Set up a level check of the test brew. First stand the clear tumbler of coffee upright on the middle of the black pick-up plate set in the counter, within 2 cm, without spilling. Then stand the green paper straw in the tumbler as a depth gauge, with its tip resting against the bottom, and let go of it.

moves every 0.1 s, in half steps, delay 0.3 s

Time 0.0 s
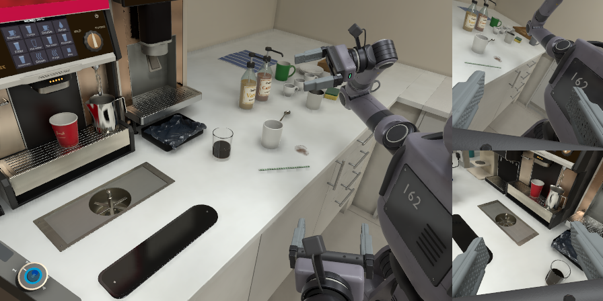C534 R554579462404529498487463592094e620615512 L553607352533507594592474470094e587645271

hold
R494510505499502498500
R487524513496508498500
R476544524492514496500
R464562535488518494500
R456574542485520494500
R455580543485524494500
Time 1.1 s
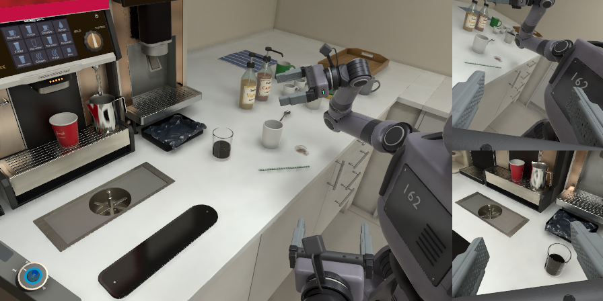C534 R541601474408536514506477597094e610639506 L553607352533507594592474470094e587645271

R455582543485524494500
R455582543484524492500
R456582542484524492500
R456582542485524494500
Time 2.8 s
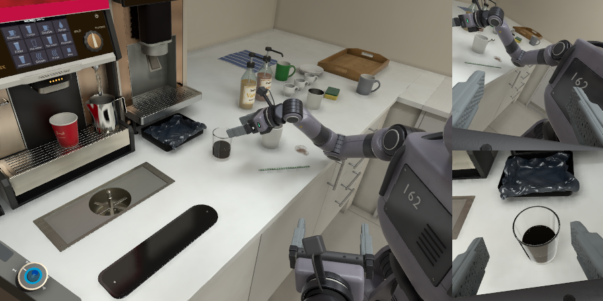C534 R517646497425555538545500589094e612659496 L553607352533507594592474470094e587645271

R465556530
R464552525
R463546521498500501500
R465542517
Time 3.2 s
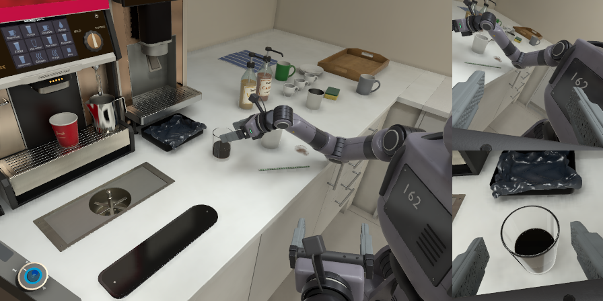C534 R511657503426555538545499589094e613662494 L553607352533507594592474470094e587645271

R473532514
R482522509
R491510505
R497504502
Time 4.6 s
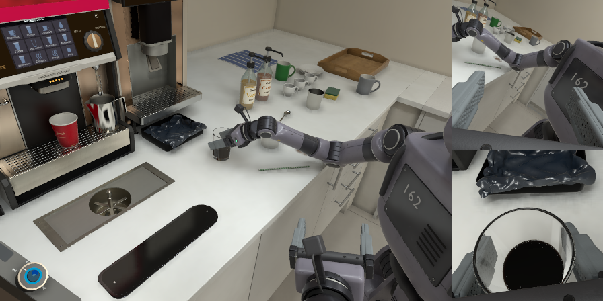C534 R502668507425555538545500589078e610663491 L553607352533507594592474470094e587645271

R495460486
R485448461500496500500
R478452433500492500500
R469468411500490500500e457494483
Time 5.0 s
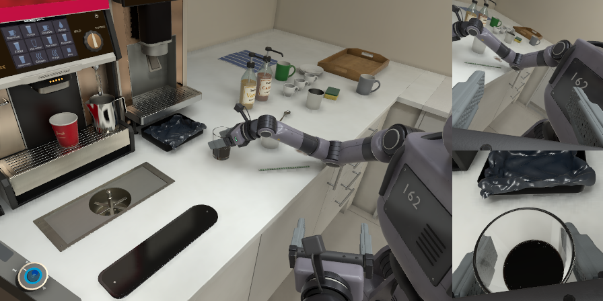C534 R502664506426555538545500589078e608662491 L553607352533507594592474470094e587645271

R466486400500488500500e460484491
R462494395498486501500e460476498
R463496394498486501500e459472496
R463496394500486500500e454472490
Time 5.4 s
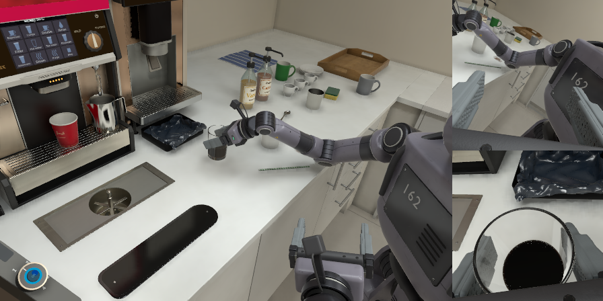C534 R496658488423555533539499592078e599660489 L553607352533507594592474470094e587645271

R465498396500484500500e452472484
R465498396500484500500e449476476
R463498394500486500500e447476470
R463496394500486500500e446476463
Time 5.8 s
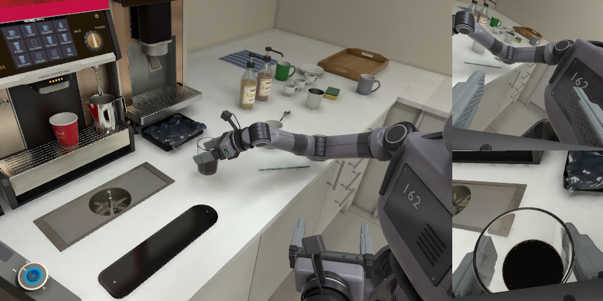C534 R488657466420555524529500596078e589654486 L553607352533507594592474470094e587645271

R465496393498486501500e448478456
R466496395498486501500e451480450
R465496396500486500500e453482446
R465496396500486500500e455482439
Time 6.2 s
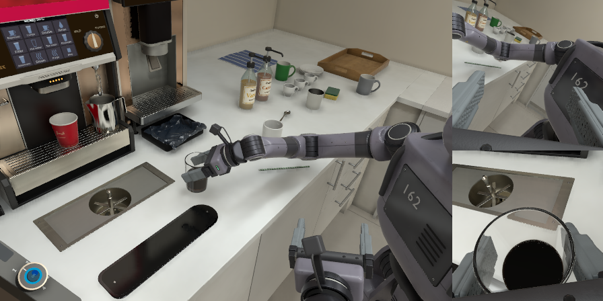C534 R480657443418555516519500598078e578649478 L553607352533507594592474470094e587645271

R465498393499486498500e459482433
R465496393499486498500e460472435
R467500396500486500500e462460441
R472506408498488501500e468456449
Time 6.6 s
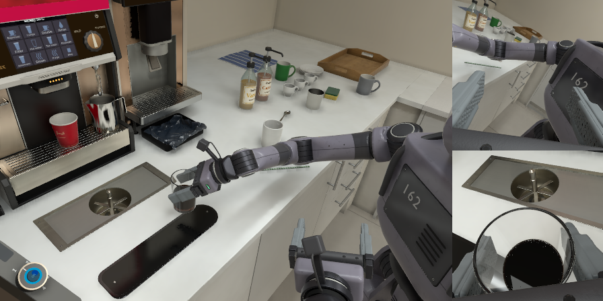C534 R472657421417555508509500600078e568645465 L553607352533507594592474470094e587645271

R477516424498490501500e476462456
R486524453500494500500e485478468
R492526476e492486483
R498516491e496492495
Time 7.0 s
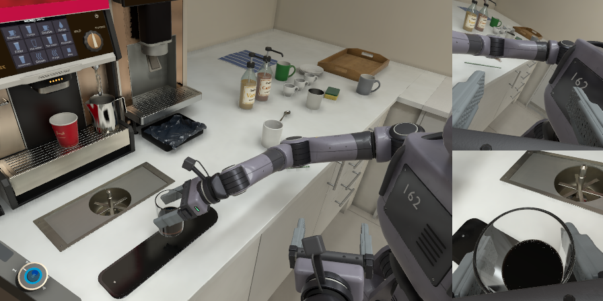C534 R466659401416555500501500600078e561637453 L553607352533507594592474470094e587645271

hold
hold
R501498502
R501500502
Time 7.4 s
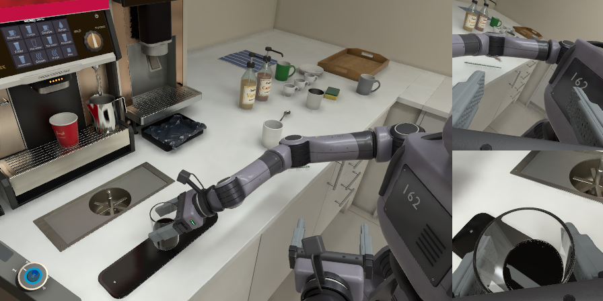C534 R465663398416555500499500600078e560635451 L553607352533507594592474470094e587645271

R502510506e501496507
R502518509e501492512
R501520507e502496509
R501518504
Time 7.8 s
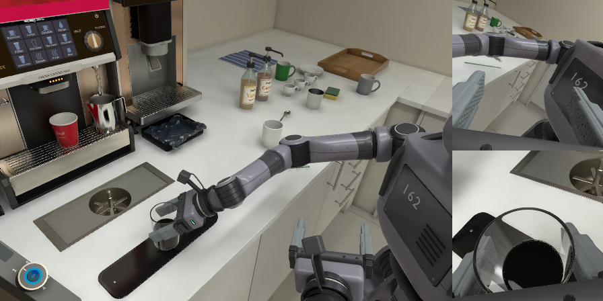C534 R465664398417555500499500600078e560635451 L553607352533507594592474470094e587645271

R501510502
hold
hold
R501506502499500498516
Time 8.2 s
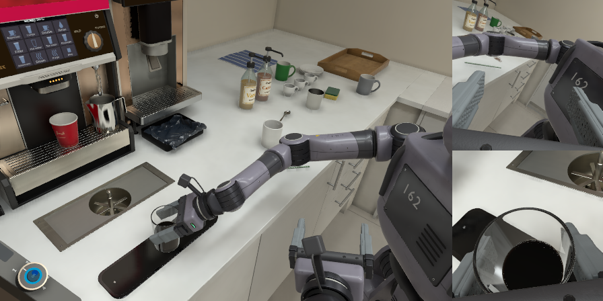C534 R465667399416555499499500600078e560635452 L553607352533507594592474470094e587645271

hold
hold
hold
hold
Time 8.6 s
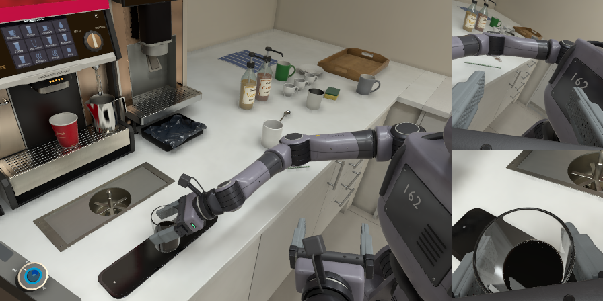C534 R465667399416555499499500600078e560635452 L553607352533507594592474470094e587645271

R500500500500500500500
R504490499
R516476501
R530456500
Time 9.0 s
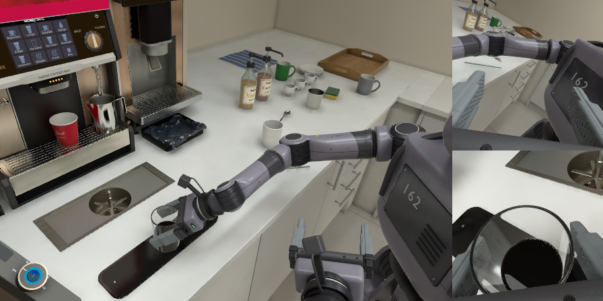C534 R465668399417555499499500600094e560635452 L553607352533507594592474470094e587645271

R543436500
R552426505
R556430517502498499500
R556446540
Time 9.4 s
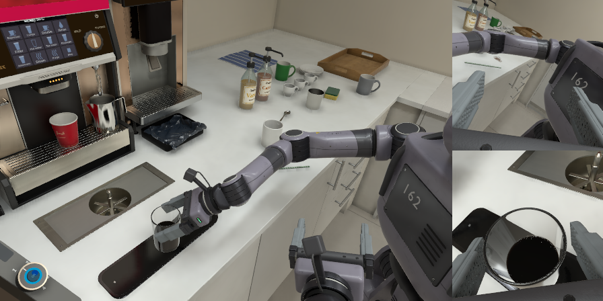C534 R471659399417555499499500600094e561632457 L553607352533507594592474470094e587645271

R553470568500496497500
R549488586500496497500
R548498594500496497500e555490594
R548502594500494497500
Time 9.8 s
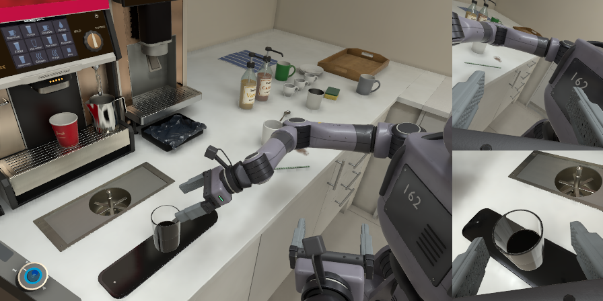C534 R483647408417556498498500600094e565628470 L553607352533507594592474470094e587645271

R548500594502494496500
R548500594502496496500
R548500594500496497500
R547502593499494496500
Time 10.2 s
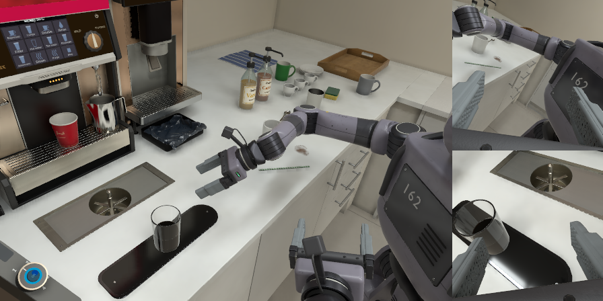C534 R493647428418557495494500600094e578626490 L553607352533507594592474470094e587645271

R547500593499494496500
R548500592500496497500
R553500591500496497500
R559502586500494497500
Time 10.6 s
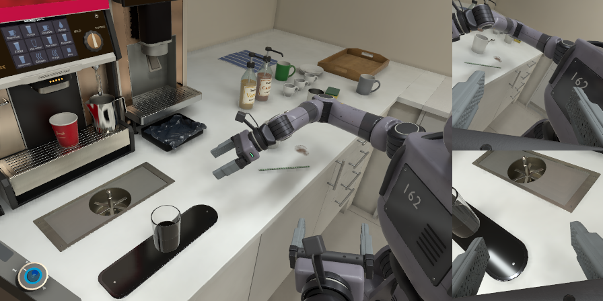C534 R503647448420559492490500599094e597622504 L553607352533507594592474470094e587645271

R564502579500494497500
R570504574502496496500
R577506570502496496500e611460505
R582508563500496497500e609464494
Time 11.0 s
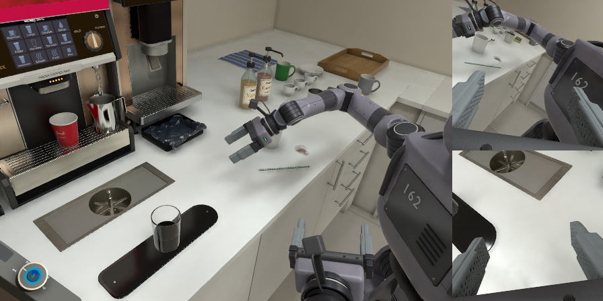C534 R516647467421561489486500599094e620615512 L553607352533507594592474470094e587645271

R587508554499496498500
R592510547500496497500
R596510539500496497500
R599512530500496497500
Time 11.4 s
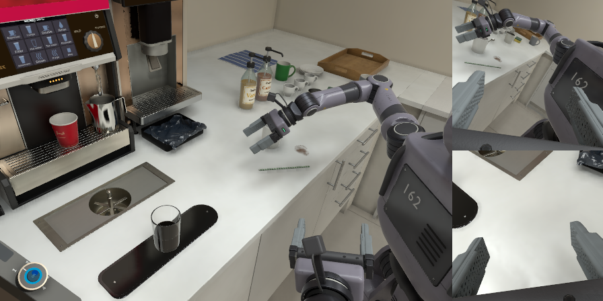C534 R534648481423562487483500599094e644606512 L553607352533507594592474470094e587645271

R598514522e602490449
R592514517500498497500e594512448
R583512512
R566510507500496497500
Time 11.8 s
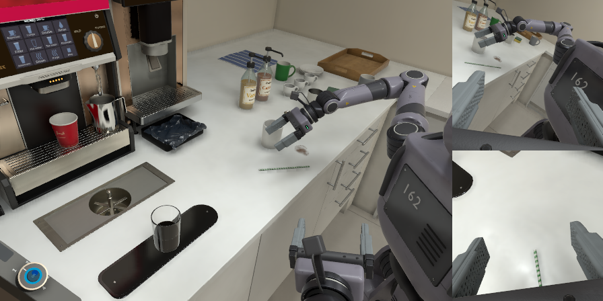C534 R555650488424563486482500598094e667600502 L553607352533507594592474470094e587645271

R546506504
R525504503
R511504501
R503502500
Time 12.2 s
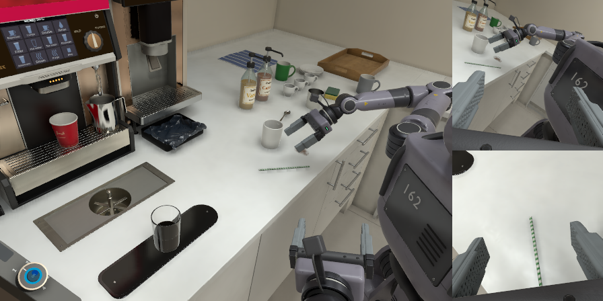C534 R569652490425564485480500598094e682604492 L553607352533507594592474470094e587645271

hold
hold
R504516502500500500460
R510534503500500500460
R516556505500500500460
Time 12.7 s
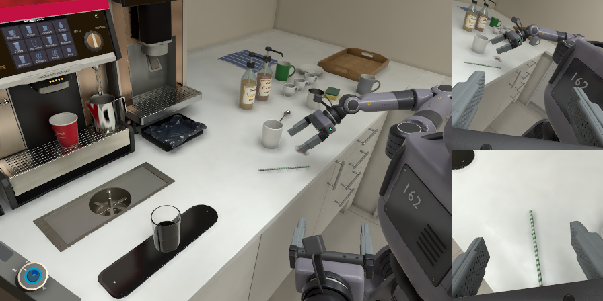C534 R571653490425564485480500598094e683605491 L553607352533507594592474470094e587645271

R519570505
R522576506
R522574506500502500460e497510502
R518564504500502500475e489498509
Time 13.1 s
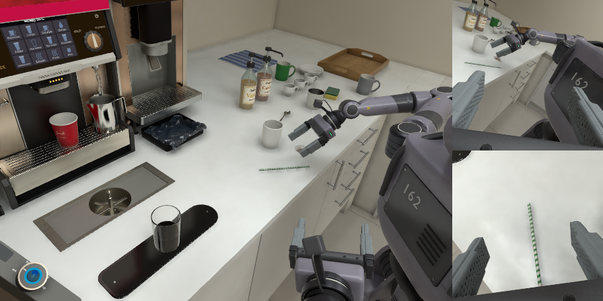C534 R573662491425564484480500598091e684608491 L553607352533507594592474470094e587645271

R512552503e489496511
R507536502
R501524502
R500512500
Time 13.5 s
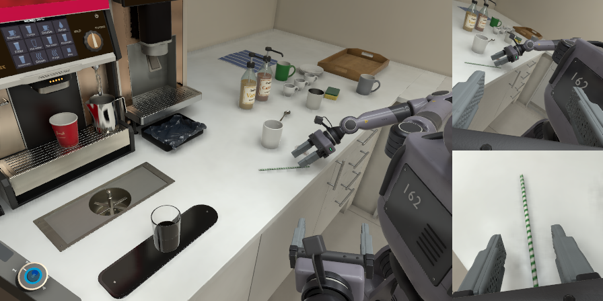C534 R578676492425564485480500598054e683610492 L553607352533507594592474470094e587645271

hold
hold
hold
hold
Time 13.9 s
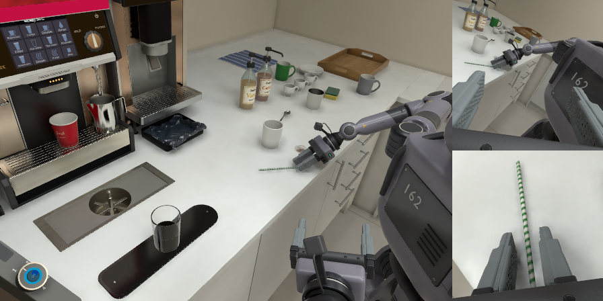C534 R578680492424564485480499598029e683611492 L553607352533507594592474470094e587645271

hold
R500508500498500497478
hold
hold
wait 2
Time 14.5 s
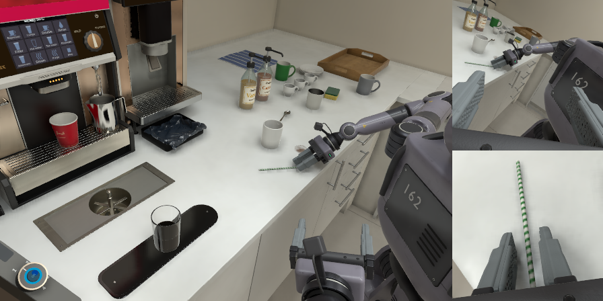C534 R578680493424564486481499598017e682611492 L553607352533507594592474470094e587645271

hold
R495496496502498499500
R489478499504496499500
R471458502510490500500
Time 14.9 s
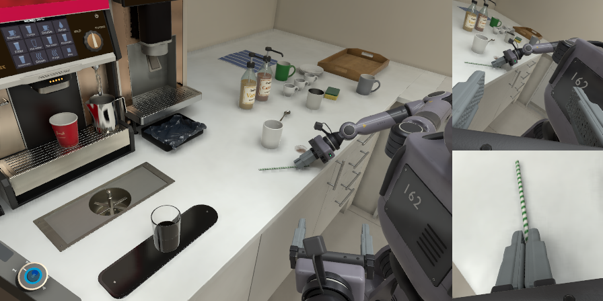C534 R578680493424564486481499598005e683611492 L553607352533507594592474470094e587645271

R448448505518484501500
R428450508525482503500
R415460508528480506500e420468547
R411466506529478505500e420486544
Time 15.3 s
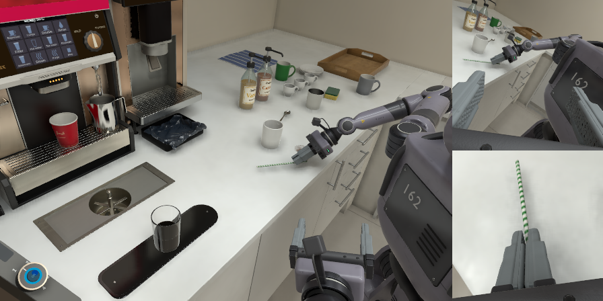C534 R572672493425565485474491596005e677604496 L553607352533507594592474470094e587645271

R411468506529478505500
R417468501529478505500
R425468498531478507500
R434468493531478507500
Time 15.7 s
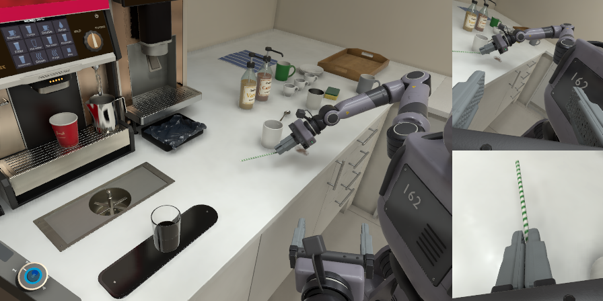C534 R553665494425565487459471587005e660600506 L553607352533507594592474470094e587645271

R439468489529478505500
R443468486531478504500
R451468482531478504500
R454468480529476505500
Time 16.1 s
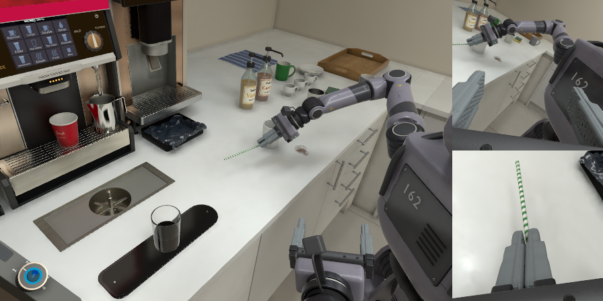C534 R538658493425565489447451570005e648602510 L553607352533507594592474470094e587645271

R456468476529476505500
R458468475529478505500
R460466471531478507500
R461466467531478507500
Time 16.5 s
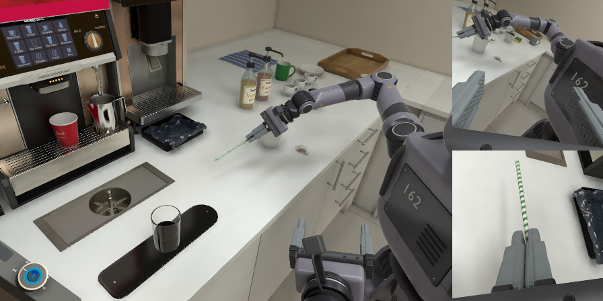C534 R527651488425565490439436547005e638606512 L553607352533507594592474470094e587645271

R463468465531478504500
R465468464531478504500
R465466461529478505500
R468466459529476505500
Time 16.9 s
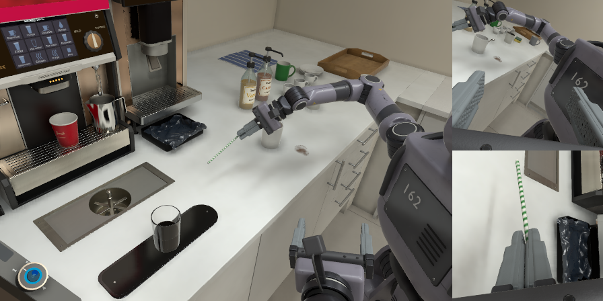C534 R519644481424564492436426520005e628611513 L553607352533507594592474470094e587645271

R468466456529476505500
R470468455529478505500
R470468452531478504500
R471466449531478504500
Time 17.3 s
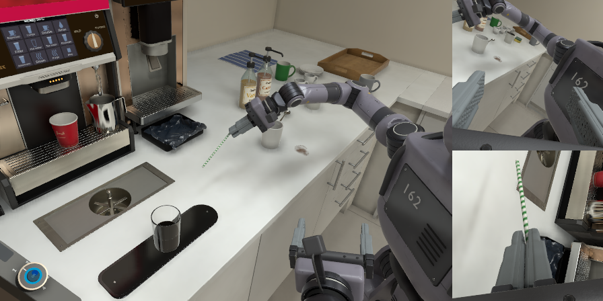C534 R512637472423563493438422492005e616615512 L553607352533507594592474470094e587645271

R470468448529478505500e437504478
R470470448529478505500
R471468446529476505500
R474470444531476504500
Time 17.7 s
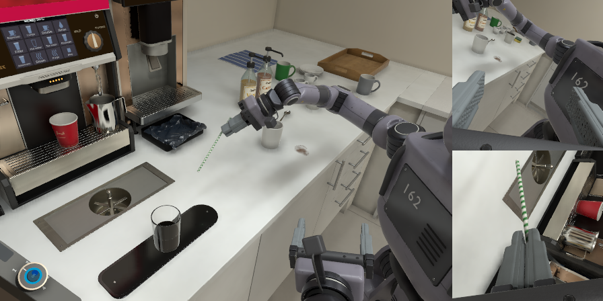C534 R505630461422562494444425465005e602618507 L553607352533507594592474470094e587645271

R473472442531478504500
R472472438529478505500
R473474435529478505500
R474480431529478505500
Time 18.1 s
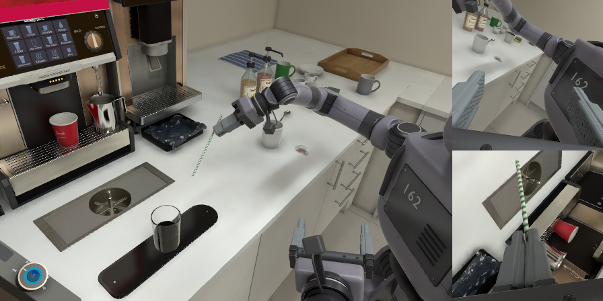C534 R498622448421560494456436437005e589618500 L553607352533507594592474470094e587645271

R474484427529476505500
R472490418529476505500
R470494412529478505500
R470500412526480505500
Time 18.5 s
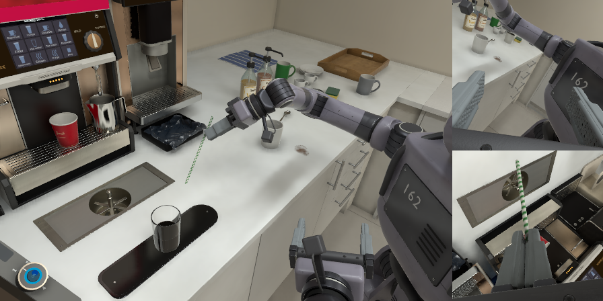C534 R493618434420559493469449420005e577615491 L553607352533507594592474470094e587645271

R473504420524482504500
R480506435520486502500
R488504451514490502500
R494502472507492502500
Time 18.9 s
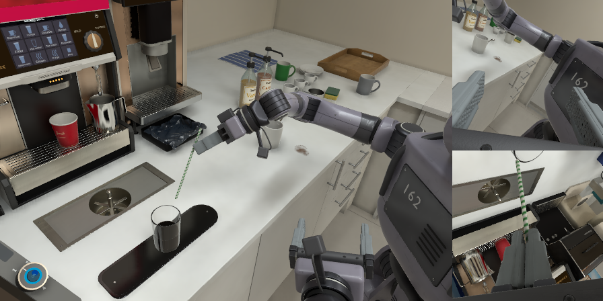C534 R487618416419558493484466407005e567612477 L553607352533507594592474470094e587645271

R497500490
hold
R500500500500500500500
hold
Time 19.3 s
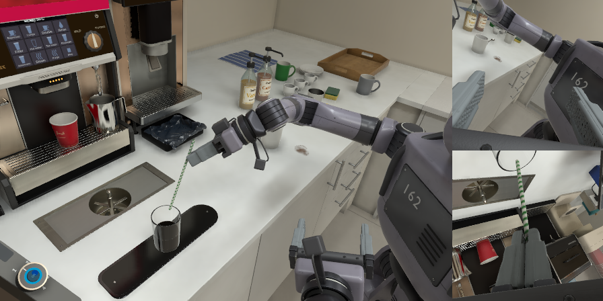C534 R485619409418557492490472405005e564611472 L553607352533507594592474470094e587645271

R499510498
R496526495
R491546492
R488564491
R487574490
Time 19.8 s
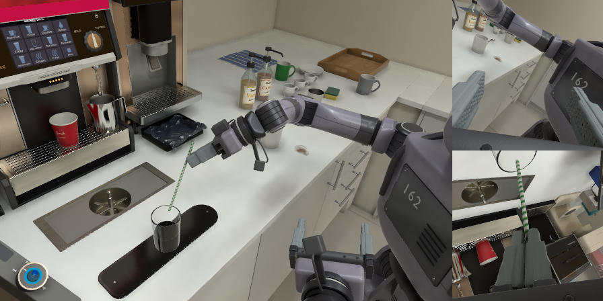C534 R485621409418557492490472405005e564613472 L553607352533507594592474470094e587645271

R487574487
R489566489
R491558492
R492542496
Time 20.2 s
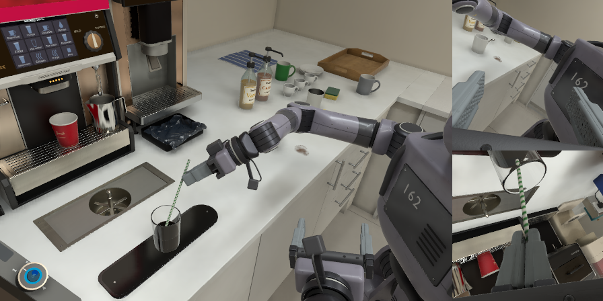C534 R482636406418557492490472405005e564619471 L553607352533507594592474470094e587645271

R495530496
R498516497
R499508498
hold
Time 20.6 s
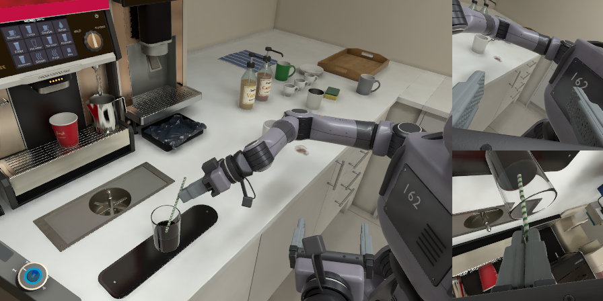C534 R481646405418557492490472405005e564624470 L553607352533507594592474470094e587645271

hold
R499506498500500497540
R499506498500500497540
R499506498500500497540
R500506500502500499540
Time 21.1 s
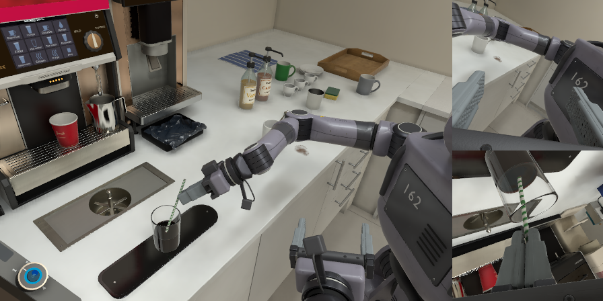C534 R481646405418557492490472405005e564624470 L553607352533507594592474470094e587645271

R500500500500500500518
hold
hold
hold
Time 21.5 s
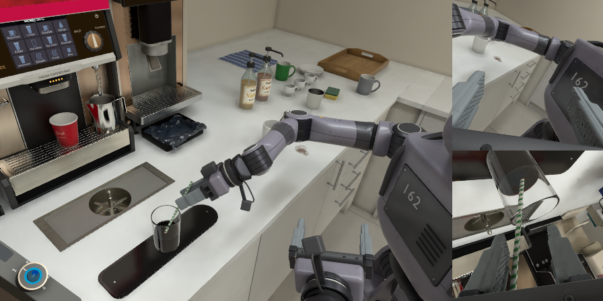C534 R481647404418557492490472404045e564624469 L553607352533507594592474470094e587645271

R507492502
R520480502
R535462503
R551450504
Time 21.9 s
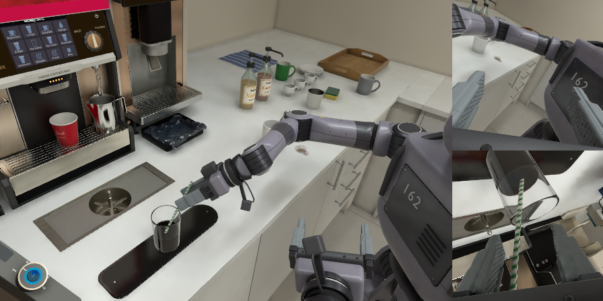C534 R481646405419558492489472405056e564624470 L553607352533507594592474470094e587645271

R561440506
R563436507
R562438505
R554446504
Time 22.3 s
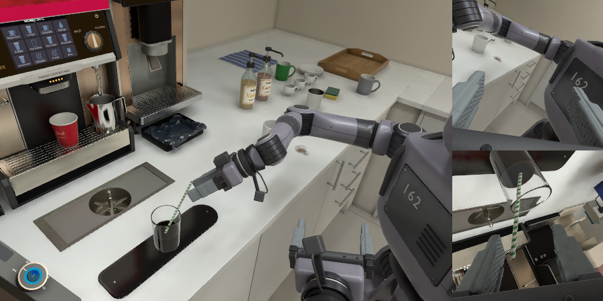C534 R491636406418557492490472405056e565620474 L553607352533507594592474470094e587645271

R542458503
R531470504
R520482502
hold
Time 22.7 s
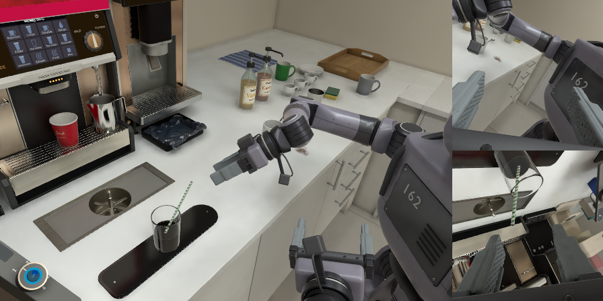C534 R503624407418557492489472405056e567614477 L553607352533507594592474470094e587645271

hold
hold
hold
hold
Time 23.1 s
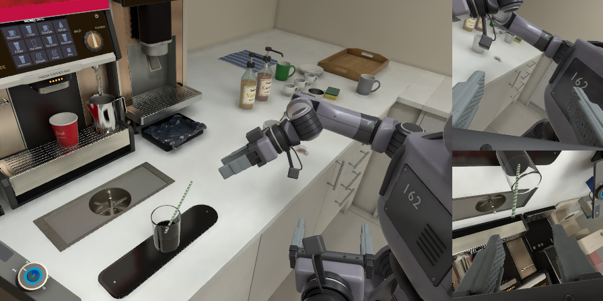C534 R505622407418557492489472405056e567613477 L553607352533507594592474470094e587645271

hold
hold
hold
hold
